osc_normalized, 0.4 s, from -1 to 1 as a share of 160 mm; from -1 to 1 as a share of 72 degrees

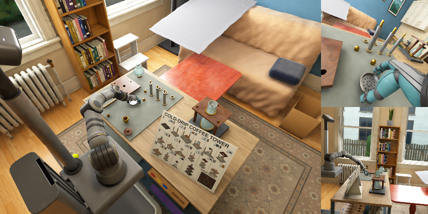R 501 392 29, 19 22 -96, 75 -66 0, 66, tips 12 3 105, 17 80 106, 3 82 105. Base. Camera -29 -431 1063, 46 47 -75, 70 -71 -1

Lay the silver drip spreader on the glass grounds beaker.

[0.001, 0.001, -0.003, 0.000, 0.000, 0.000, -0.78, 0.000, -0.038, -0.006, 0.000, 0.011, -0.006, 0.000, 0.007, 0.003, 0.000, 0.000, 0.000]
